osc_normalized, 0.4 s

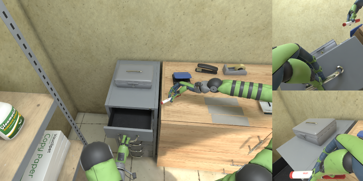R 581 -376 894, 22 72 -66, 96 -29 0, 5, tips 16 26 147, 16 56 143, 6 36 68. L 595 -44 738, 58 -58 -57, -41 40 -82, 9, tips 14 -29 147, 23 -53 144, 6 -53 144. Camera 163 159 1728, 54 -37 -75, -62 -78 -6

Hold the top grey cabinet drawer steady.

[0.041, 0.126, 0.073, 0.010, -0.002, 0.059, 1.00, 0.000, 0.000, 0.000, -0.003, -0.007, 0.000, 0.000, 0.000, 0.000, -0.082, 0.087, 0.005, 0.000, 0.000, 0.000, 1.00, 0.000, 0.000, 0.000, 0.000, 0.000, 0.000, 0.000, 0.000, 0.000]
